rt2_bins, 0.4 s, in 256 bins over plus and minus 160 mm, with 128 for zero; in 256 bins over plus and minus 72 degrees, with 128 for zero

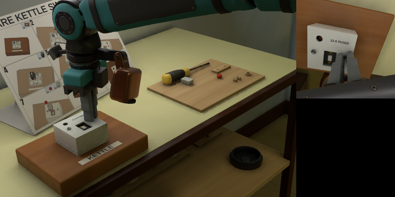R 647 125 98, 1 0 -100, 38 -93 0, 8. Camera -66 644 577, 64 -62 -46, -72 -70 -5

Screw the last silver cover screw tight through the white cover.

0 128 128 128 128 128 212 202
